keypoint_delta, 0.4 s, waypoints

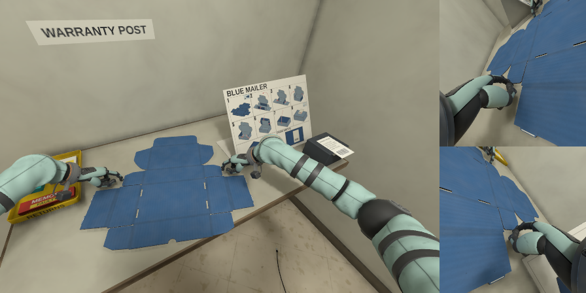R 73 513 455, -5 100 -1, -78 -4 63, 0, tips 28 65 79, 23 90 101, 4 33 54. L -369 513 381, 5 100 1, -53 3 -85, 0, tips 27 -66 79, 23 -90 101, 4 -34 54. Base. Head -10 30. Camera 518, 2 64 77, 100 -3 0

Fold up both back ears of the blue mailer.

R496486498500500500500500500t500500500i502504498m500500500 L505487500501499500501499500t500500500i503494497m500500500 B500500500
